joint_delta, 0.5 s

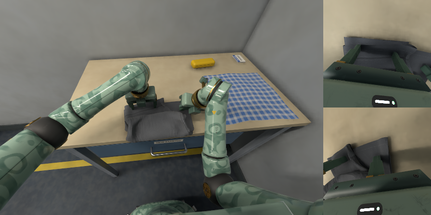R joints 28 -11 0 117 136 138 137, 521 -136 820, 40 31 -86, 0 -94 -34, 0. L joints 70 13 -63 92 91 -127 109, 544 39 828, 21 -1 -98, 1 -100 1, 90. Torso joints 239. Base. Head -6 52. Camera 184 -7 1266, 62 -6 -78, -10 -100 0

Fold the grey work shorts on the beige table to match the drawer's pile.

R498497502494501493501500 L496498500495492506494500 B500500500
